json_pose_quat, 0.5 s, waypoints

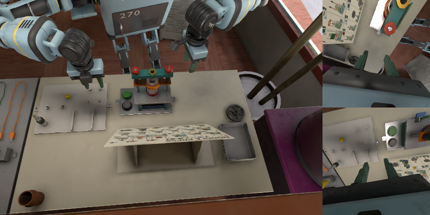R 420 -281 221, 0 0 -100, 20 98 0, 44. L 478 83 276, 0 1 -100, -100 5 0, 47. Base. Camera 883 -199 866, -40 18 -90, 33 94 4
{"right": {"position": [0.420, -0.281, 0.221], "rotation": [0.001, -0.101, -0.995, 0.000], "gripper": 0.044}, "left": {"position": [0.478, 0.083, 0.276], "rotation": [0.003, -0.688, 0.725, 0.001], "gripper": 0.047}, "base": [0.000, 0.000, 0.000]}

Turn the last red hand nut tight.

{"right": {"position": [0.420, -0.297, 0.213], "rotation": [-0.001, -0.057, -0.998, 0.001]}, "left": {"position": [0.467, 0.048, 0.284], "rotation": [-0.001, -0.811, 0.585, 0.002], "gripper": 0.051}}
